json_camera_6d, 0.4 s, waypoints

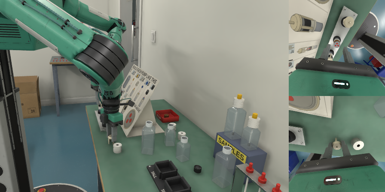R -142 178 948, -4 95 31, 63 26 -74, 30. L -216 28 1141, -4 95 30, -84 14 -53, 43. Base. Camera 1280, 3 -95 -31
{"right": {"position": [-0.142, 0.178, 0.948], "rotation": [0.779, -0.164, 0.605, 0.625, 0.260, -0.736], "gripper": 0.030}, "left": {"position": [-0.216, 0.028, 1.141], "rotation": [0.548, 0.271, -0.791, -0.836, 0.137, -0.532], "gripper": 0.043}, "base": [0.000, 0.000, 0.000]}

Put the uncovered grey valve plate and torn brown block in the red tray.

{"right": {"position": [-0.142, 0.179, 0.948], "rotation": [0.780, -0.164, 0.604, 0.625, 0.259, -0.736], "gripper": 0.020}, "left": {"position": [-0.219, 0.063, 1.153], "rotation": [0.550, 0.269, -0.791, -0.835, 0.139, -0.533], "gripper": 0.043}, "base": [0.000, 0.000, 0.000]}
